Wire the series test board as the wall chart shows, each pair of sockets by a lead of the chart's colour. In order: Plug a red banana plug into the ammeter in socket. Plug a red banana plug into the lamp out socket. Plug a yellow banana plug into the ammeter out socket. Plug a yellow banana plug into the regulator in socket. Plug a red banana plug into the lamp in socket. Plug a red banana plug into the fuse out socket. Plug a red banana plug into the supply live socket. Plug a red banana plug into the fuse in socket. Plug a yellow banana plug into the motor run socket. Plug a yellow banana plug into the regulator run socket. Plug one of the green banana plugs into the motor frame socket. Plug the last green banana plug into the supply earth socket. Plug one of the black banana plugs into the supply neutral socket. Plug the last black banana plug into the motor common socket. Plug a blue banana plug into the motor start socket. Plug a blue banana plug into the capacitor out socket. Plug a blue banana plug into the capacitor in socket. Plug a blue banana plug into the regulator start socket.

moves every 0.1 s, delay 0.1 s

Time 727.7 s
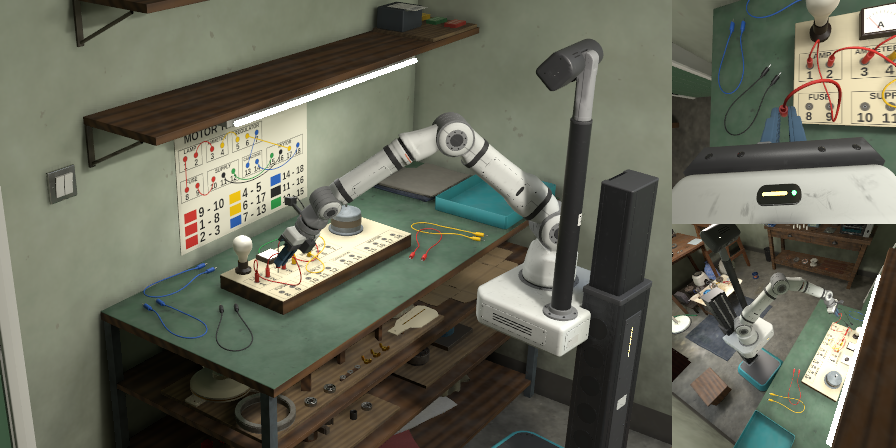C524 R462803857445582517550516585011e575710857

R503525514512490501500
R502532507
R501532503501499500500
R500528501500499500500
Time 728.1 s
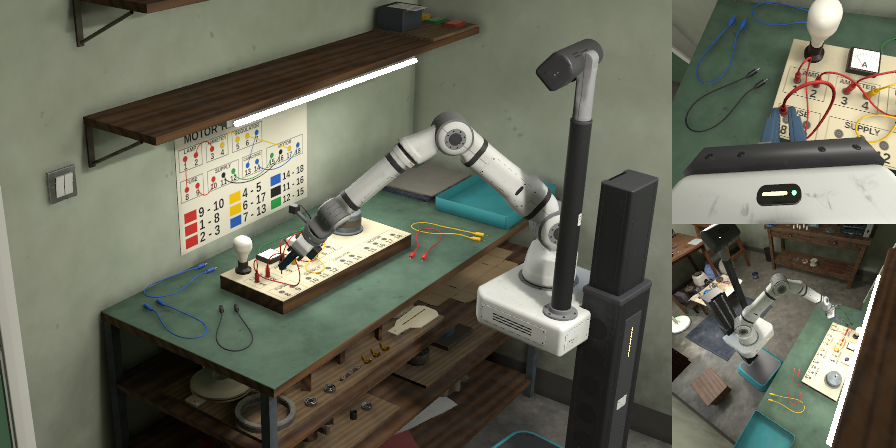C524 R463811864440576523535499594011e573711858

R500520500
R500512499
R501506500
hold
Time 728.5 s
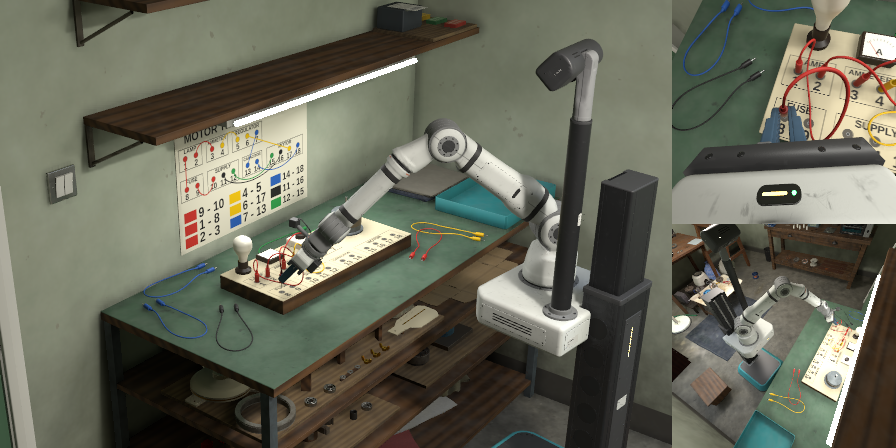C524 R463820864440576523534499594011e570715858

hold
R500499500
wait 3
R499501500
R499503500
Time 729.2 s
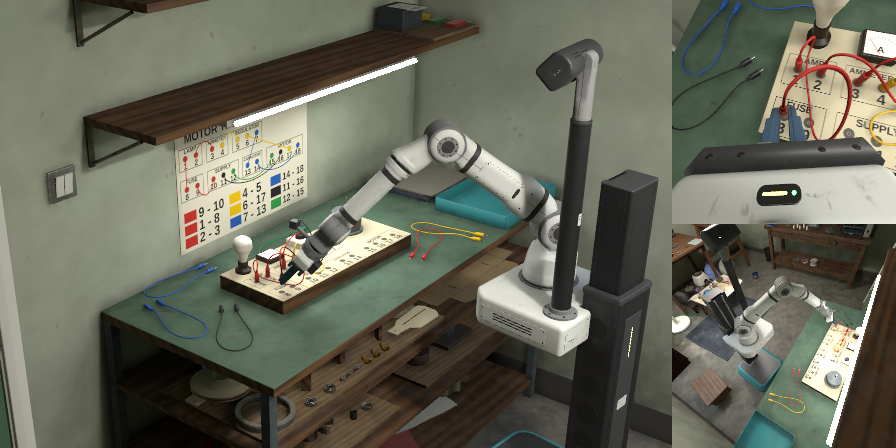C524 R463821864440576523534499594011e570716858

R499505500
R500506500
R500506500
R500506500
